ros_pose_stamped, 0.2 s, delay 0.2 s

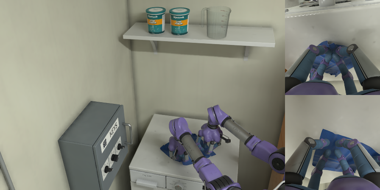R 753 -68 889, 15 5 -99, 43 90 11, 28, tips 0 -26 181, 23 2 180, -1 22 180, -22 2 180. L 767 97 892, 16 -19 -97, 11 98 -17, 5, tips 0 14 176, 12 -1 174, 0 -11 175, -10 1 174. Camera -308 838 2087, 77 -37 -51, -46 -88 -6
right_pose: {position: {x: 0.7534, y: -0.0678, z: 0.8889}, orientation: {x: 0.224, y: 0.971, z: 0.041, w: 0.066}}
right_gripper: {position: 0.0283}
right_thumb: {thumb_x: 0.0000, thumb_y: -0.0256, thumb_z: 0.1805}
right_index: {index_x: 0.0226, index_y: 0.0023, index_z: 0.1802}
right_middle: {middle_x: -0.0008, middle_y: 0.0223, middle_z: 0.1805}
right_ring: {ring_x: -0.0220, ring_y: 0.0017, ring_z: 0.1801}
left_pose: {position: {x: 0.7671, y: 0.0969, z: 0.8925}, orientation: {x: 0.047, y: 0.991, z: -0.090, w: 0.083}}
left_gripper: {position: 0.0052}
left_thumb: {thumb_x: 0.0000, thumb_y: 0.0138, thumb_z: 0.1759}
left_index: {index_x: 0.0123, index_y: -0.0007, index_z: 0.1744}
left_middle: {middle_x: 0.0003, middle_y: -0.0110, middle_z: 0.1746}
left_ring: {ring_x: -0.0099, ring_y: 0.0010, ring_z: 0.1737}

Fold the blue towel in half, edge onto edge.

right_pose: {position: {x: 0.7573, y: -0.0711, z: 0.8888}, orientation: {x: 0.239, y: 0.968, z: 0.040, w: 0.067}}
right_gripper: {position: 0.0788}
right_thumb: {thumb_x: 0.0000, thumb_y: -0.0496, thumb_z: 0.1785}
right_index: {index_x: 0.0494, index_y: 0.0015, index_z: 0.1792}
right_middle: {middle_x: -0.0008, middle_y: 0.0492, middle_z: 0.1785}
right_ring: {ring_x: -0.0483, ring_y: 0.0004, ring_z: 0.1787}
left_gripper: {position: 0.0000}
left_thumb: {thumb_x: 0.0000, thumb_y: 0.0103, thumb_z: 0.1739}
left_index: {index_x: 0.0078, index_y: -0.0004, index_z: 0.1722}
left_middle: {middle_x: 0.0003, middle_y: -0.0061, middle_z: 0.1717}
left_ring: {ring_x: -0.0063, ring_y: -0.0002, ring_z: 0.1717}
